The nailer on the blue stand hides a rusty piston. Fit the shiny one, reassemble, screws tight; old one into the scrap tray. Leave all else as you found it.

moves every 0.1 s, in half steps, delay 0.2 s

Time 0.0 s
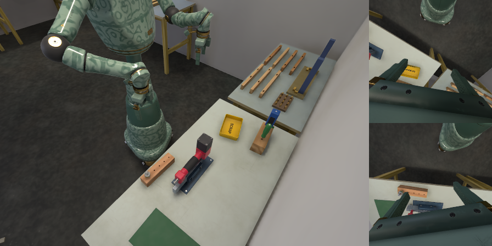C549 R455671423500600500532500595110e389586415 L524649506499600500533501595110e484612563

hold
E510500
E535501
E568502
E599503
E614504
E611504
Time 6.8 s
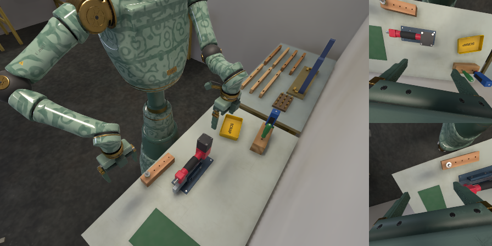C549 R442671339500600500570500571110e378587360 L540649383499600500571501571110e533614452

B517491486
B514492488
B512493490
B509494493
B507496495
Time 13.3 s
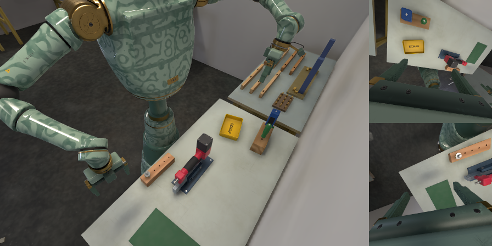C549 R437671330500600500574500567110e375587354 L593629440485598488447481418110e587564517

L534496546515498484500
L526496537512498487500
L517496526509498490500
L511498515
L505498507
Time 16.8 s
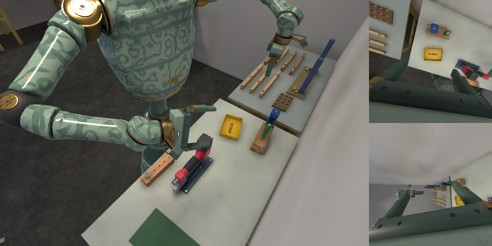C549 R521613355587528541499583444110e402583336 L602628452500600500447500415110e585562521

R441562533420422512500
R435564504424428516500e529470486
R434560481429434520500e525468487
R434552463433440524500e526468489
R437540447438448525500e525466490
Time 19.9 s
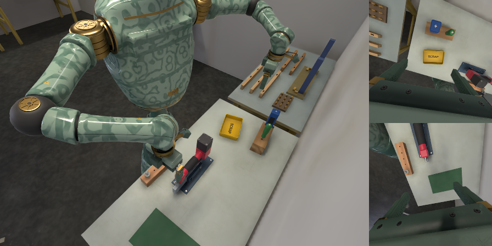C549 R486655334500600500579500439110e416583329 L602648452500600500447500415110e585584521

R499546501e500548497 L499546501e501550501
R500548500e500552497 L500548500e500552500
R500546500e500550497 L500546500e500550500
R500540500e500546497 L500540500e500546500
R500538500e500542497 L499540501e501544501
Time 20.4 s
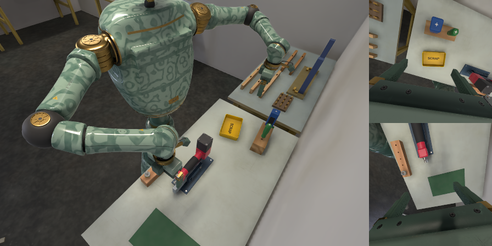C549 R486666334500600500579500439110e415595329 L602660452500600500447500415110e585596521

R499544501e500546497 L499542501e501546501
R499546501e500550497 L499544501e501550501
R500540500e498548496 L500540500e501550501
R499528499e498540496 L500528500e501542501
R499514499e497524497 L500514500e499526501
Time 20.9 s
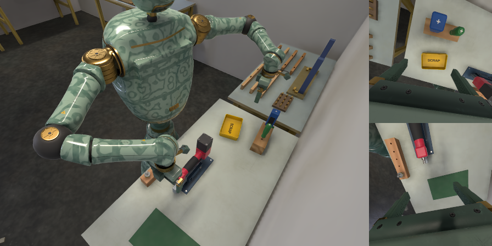C549 R486677334500600500579500439110e415607328 L602671452500600500447500415110e585608522

R499502501 Le499514501
hold
R499502501
hold
hold
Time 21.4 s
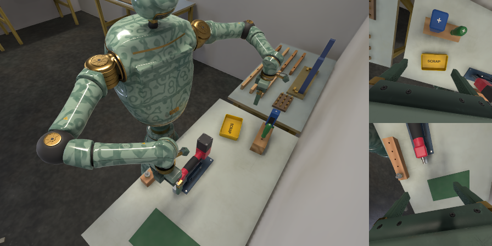C549 R486679334500600500579500439110e415610328 L602673452500600500447500415110e585612522

L512502489500500500460
L528504477
L551508460
L569510446
L577512440
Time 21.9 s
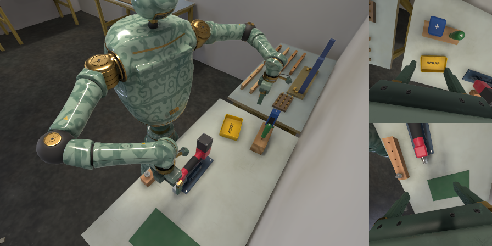C549 R486679334500600500579500439110e415610328 L610674446500600500447500415070e588615516

L572512443
L558508455499500499500
L539504471
L520502486
L507500495
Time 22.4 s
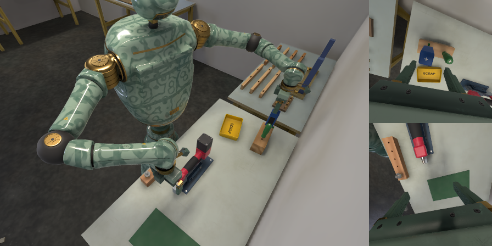C549 R486679334500600500579500439110e415610328 L625676434499600500447500415070e592620499

hold
hold
L501510514500500500494
L501522525
L500540524
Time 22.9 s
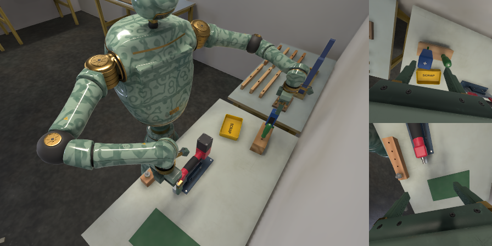C549 R486679334500600500579500439110e415610328 L625677435500600500447500415068e592620499

L499556513
L499568504
L500568500
L500562500
L499552501
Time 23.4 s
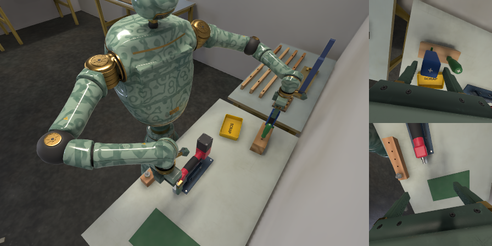C549 R486679334500600500579500439110e415610328 L625691438499600500447500415064e590626500

L499538501
L499524499
L500510500
hold
hold
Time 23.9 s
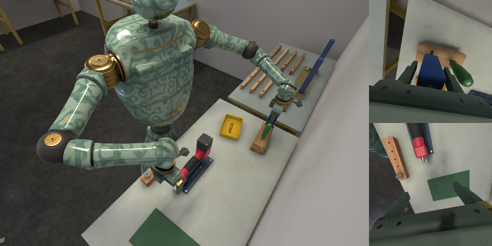C549 R486679334500600500579500439110e415610328 L625701438499600500447500415064e589630498

L500500500501500499460
L500500500501500499460
L500500500500500500460
L499498501500500500490
L499498501500502500490
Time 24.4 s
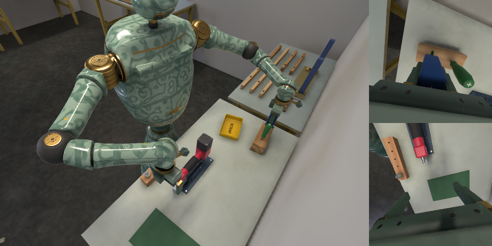C549 R486679334500600500579500439110e415610328 L625701438500600500447500415042e589630498

L500498500500500500490
hold
hold
hold
hold
hold
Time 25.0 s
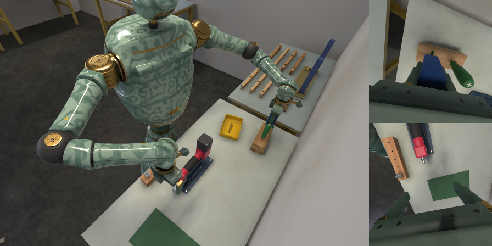C549 R486679334500600500579500439110e415610328 L625701438500600501447500415042e589629498

hold
hold
L497498500
hold
L499496501
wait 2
L499478501
L499454501
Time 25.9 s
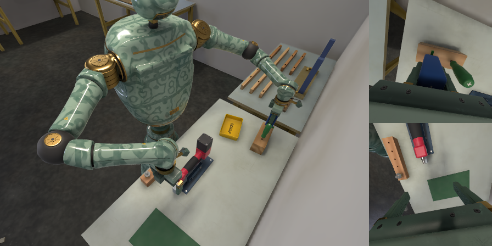C549 R486679334500600500579500439110e415610328 L625700438500600500447500415042e589629498

L499424501
L497402500
L490388496
L475390492
L447410482
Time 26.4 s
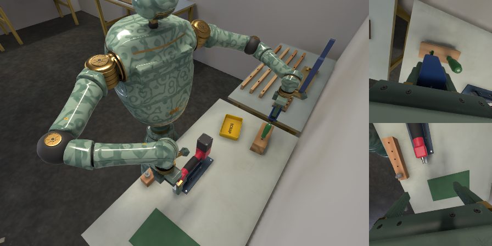C549 R486679334500600500579500439110e415610328 L625681438500600500447500415042e591621502

L418434472499498501500
L399452466499496501500
L396460464499496501500
L394464462500496500500
L392466462500496500500
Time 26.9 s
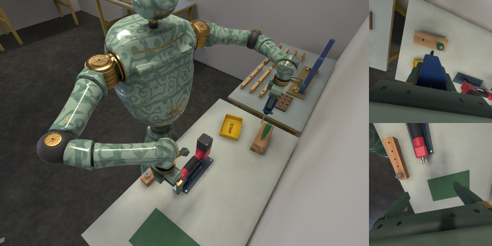C549 R486679334500600500579500439110e415610328 L605665431500600500448500414042e592616502

L392464462499496501500
L393464464
L392464462500496503500
L392464462
L392464462499496501500e503488422
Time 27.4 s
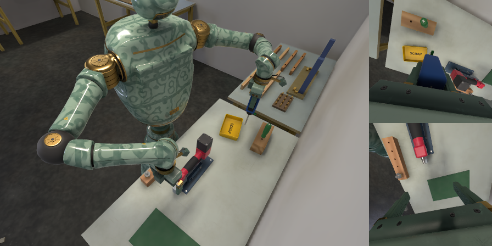C549 R486679334500600500579500439110e415610328 L578656422500600500451500413042e594617490

L392464462e499482416
L392464462499496501500e492476404
L392466465e484478400
L390464464500496503500e477476397
L393464464e468476394
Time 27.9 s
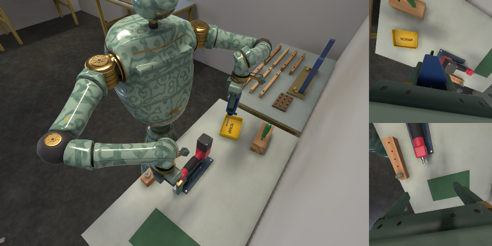C549 R486679334500600500579500439110e415610328 L551647412500600500454500411042e592612468

L397466465500496500500e460476398
L403468467e456476405
L423474475499498501500e462470431
L447484485
L473488492
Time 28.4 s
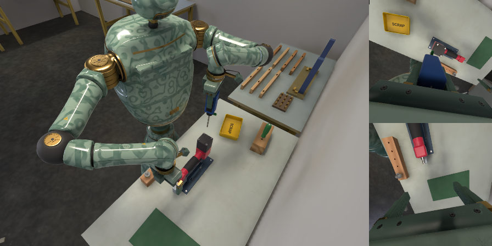C549 R486679334500600500579500439110e415610328 L526640404501600500456500410042e583605443

hold
hold
hold
L508514497
L515528495500500497500
L518536495
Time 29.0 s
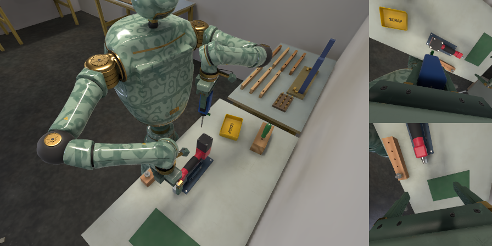C549 R486679334500600500579500439110e415610328 L523640402500600500457500410042e581605441

L513532498499500499500
L506518500499500499500
hold
L499498501
hold
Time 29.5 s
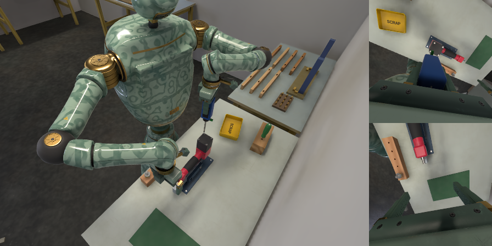C549 R486679334500600500579500439110e415610328 L526646402501600499457500410042e582608443

hold
hold
L499500501
L499506501
L499510501
L499512501
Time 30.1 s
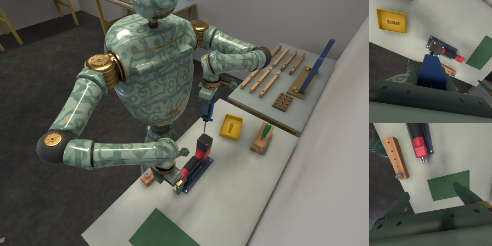C549 R486679334500600500579500439110e415610328 L526647402501600499457500410042e582609443

L500512500
L500514500
hold
hold
hold
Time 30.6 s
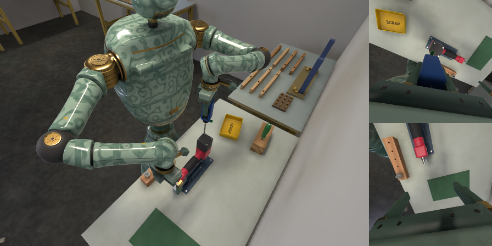C549 R486679334500600500579500439110e415610328 L526648402502600498457500410042e582609443

L500512503
hold
hold
hold
hold
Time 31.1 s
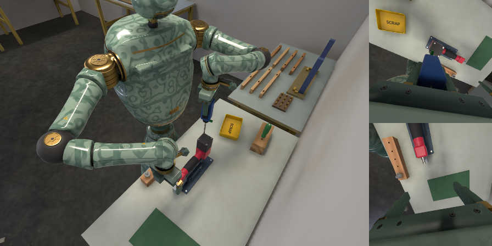C549 R486679334500600500579500439110e415610328 L526648402502600498457499410042e582610443

hold
hold
L500512500
hold
hold
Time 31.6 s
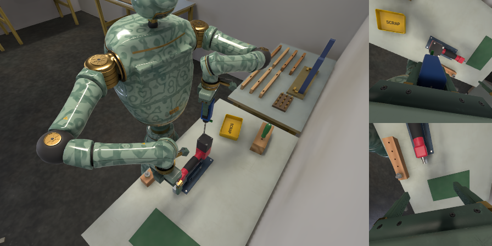C549 R486679334500600500579500439110e415610328 L526648402502600498457499410042e582609443

hold
hold
L501512501
hold
hold
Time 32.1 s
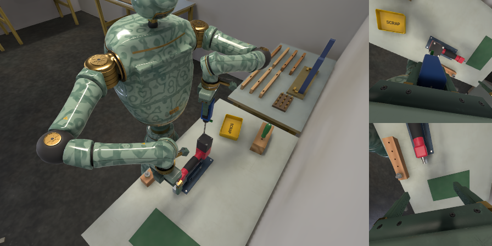C549 R486679334500600500579500439110e415610328 L526648402502600498457499410042e582609443

hold
L499512501
hold
hold
hold
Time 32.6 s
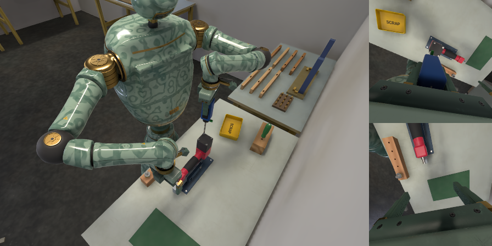C549 R486679334500600500579500439110e415610328 L526648402502600498457499410042e582609443

hold
L500512500
hold
hold
hold
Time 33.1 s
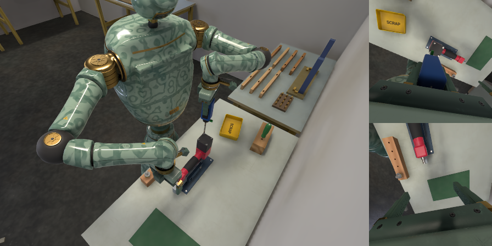C549 R486679334500600500579500439110e415610328 L526648402502600499457500410042e582609443

L501494501
L507478495
L531474477
L549486460
L545504465
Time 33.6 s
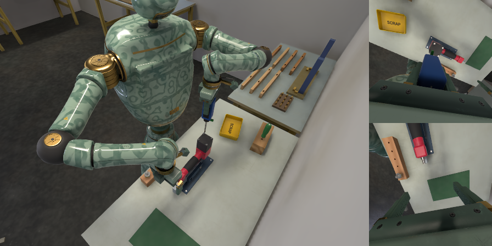C549 R486679334500600500579500439110e415610328 L529645400501600499457500410042e583607444

L526516480
L509512492
L501504499
hold
hold
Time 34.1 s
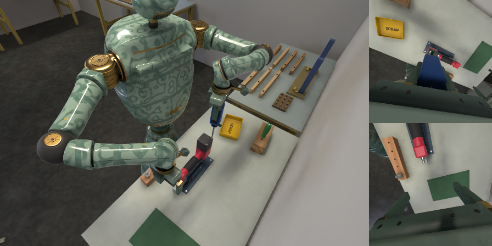C549 R486679334500600500579500439110e415610328 L535647394501600499457500410042e584607446

hold
L500502503
L500508503
L500512503
L501514501
hold
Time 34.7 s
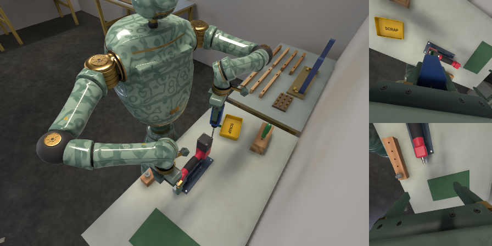C549 R486679334500600500579500439110e415610328 L535648395501600499457499410042e584608446

hold
hold
hold
hold
hold
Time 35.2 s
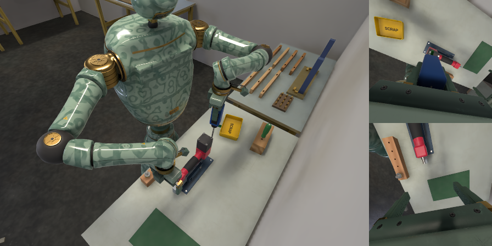C549 R486679334500600500579500439110e415610328 L535649395501600499457499410042e584608446

hold
hold
hold
hold
hold
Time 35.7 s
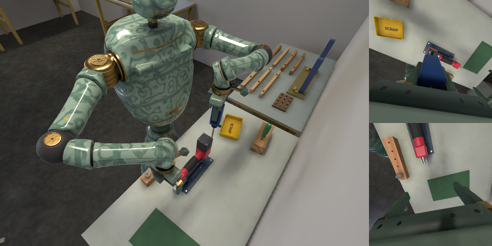C549 R486679334500600500579500439110e415610328 L535649395501600499457499410042e584608446

hold
hold
L500512500
hold
hold
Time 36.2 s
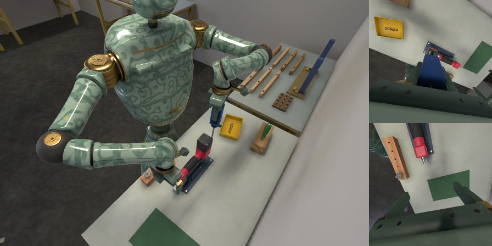C549 R486679334500600500579500439110e415610328 L535648395501600499457499410042e584608446

L501514501
hold
L501514501
hold
L501514501
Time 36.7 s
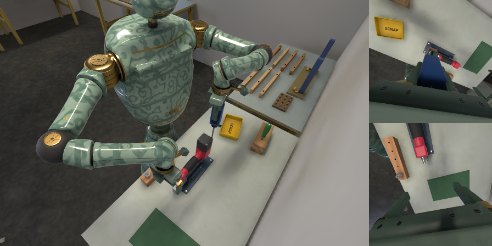C549 R486679334500600500579500439110e415610328 L535648395501600498457499410042e584607446

hold
L501514501
hold
hold
hold
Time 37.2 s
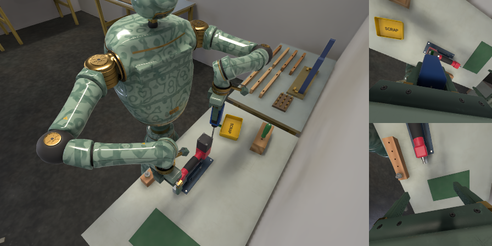C549 R486679334500600500579500439110e415610328 L535648395501600498457499410042e584607446

hold
hold
L500514500
hold
hold
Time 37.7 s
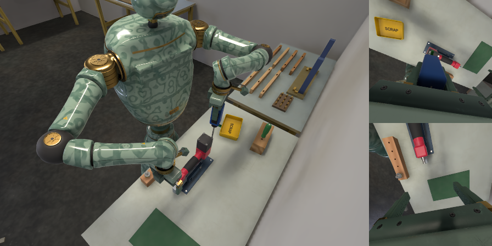C549 R486679334500600500579500439110e415610328 L535648395501600498457499410042e584607446

hold
hold
L501500501
L499488499
L488480487
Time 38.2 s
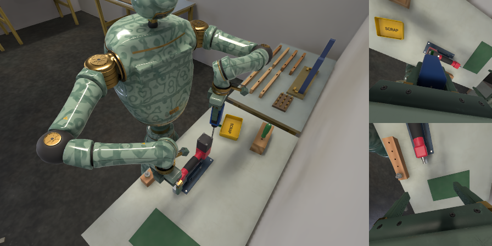C549 R486679334500600500579500439110e415610328 L535648395501600499457499410042e584607446

L474476472
L465484461
L466496459
L479508473
L489516488
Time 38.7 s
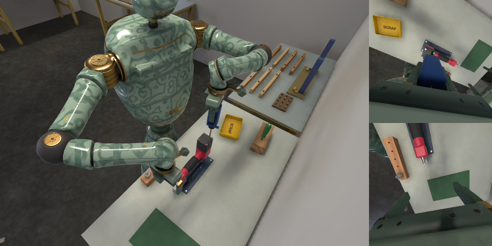C549 R486679334500600500579500439110e415610328 L529645387502600499457500410042e579604438

L497512497
hold
hold
L499498501
L500504503
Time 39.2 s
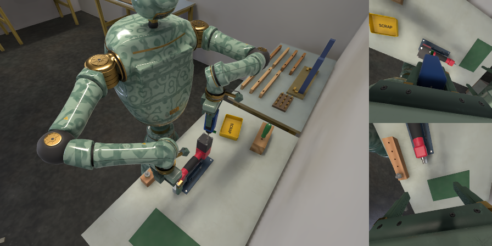C549 R486679334500600500579500439110e415610328 L528647385501600499457500410042e578606436

L500508503
L500512503
L499512501
L499514501
hold
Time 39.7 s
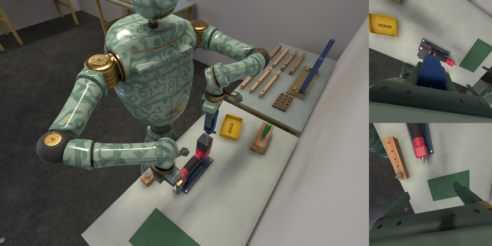C549 R486679334500600500579500439110e415610328 L528649386501600499457499410042e578607436

L501514501
hold
hold
hold
hold
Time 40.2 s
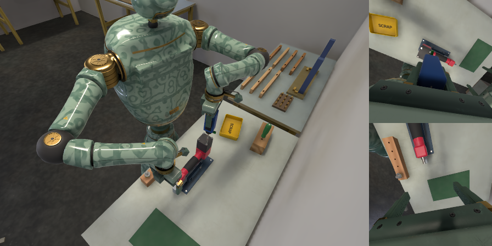C549 R486679334500600500579500439110e415610328 L528648386502600499457500410042e578607436

hold
L501514501
hold
L500514500
hold
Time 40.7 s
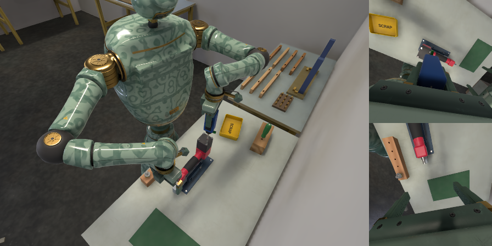C549 R486679334500600500579500439110e415610328 L528648386502600499457499410042e578606436

hold
L501512501
hold
hold
L500514500
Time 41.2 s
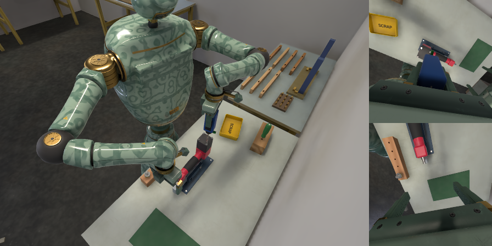C549 R486679334500600500579500439110e415610328 L528648386501600499457499410042e578606437

hold
hold
L501514501
hold
hold
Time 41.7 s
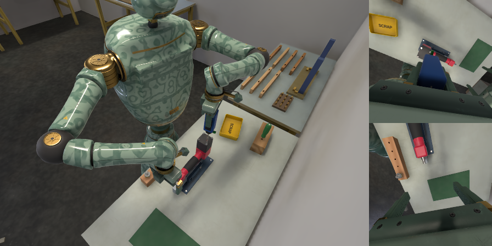C549 R486679334500600500579500439110e415610328 L528648386502600499457500410042e578606436

hold
L500514500
hold
hold
hold
